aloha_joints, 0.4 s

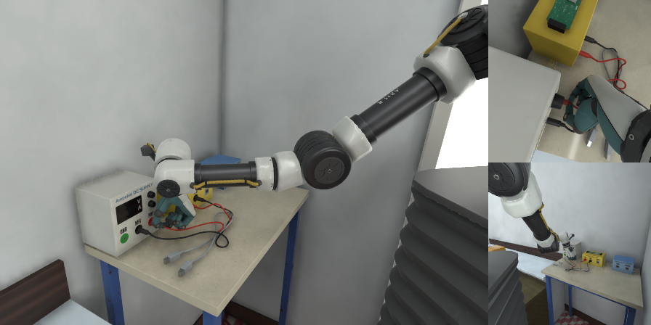R joints 41 12 47 -9 -85 138, 576 -423 26, 50 8 -86, -66 -62 -44, 0, tips 17 38 105, 19 53 107, 7 44 67, -9 40 59, -21 39 53. Torso joints 378. Camera 545 250 442, -24 -91 -33, -97 24 4
[0.724, 0.215, 0.812, -0.150, -1.478, 2.412, 0.00, 0.017, 0.038, 0.105, 0.019, 0.053, 0.107, 0.007, 0.044, 0.067, -0.009, 0.040, 0.059, -0.021, 0.039, 0.053, 0.378]

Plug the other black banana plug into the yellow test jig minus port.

[0.732, 0.218, 0.806, -0.150, -1.478, 2.409, 0.00, 0.020, 0.055, 0.095, 0.023, 0.035, 0.096, 0.007, 0.045, 0.063, -0.010, 0.041, 0.057, -0.021, 0.040, 0.052, 0.378]
